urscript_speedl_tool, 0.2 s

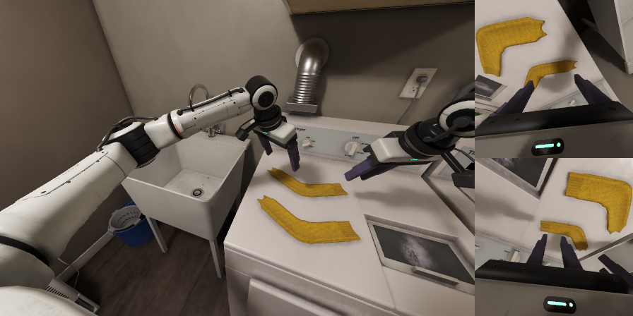R 354 304 360, -3 88 48, -100 0 -7, 35. L 152 305 451, 39 88 28, -58 0 81, 107. Base. Camera 1363, 0 56 83, 100 0 0

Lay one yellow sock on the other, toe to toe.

speedl(in_tool([-0.029, -0.037, 0.189, 0.01, 0.01, 0.03]), a=5) # right
rq_move(184) # right
speedl(in_tool([-0.008, 0.082, 0.179, 0.00, 0.00, -0.04]), a=5) # left
rq_move(122) # left
set_base([0.000, 0.000, 0.00])
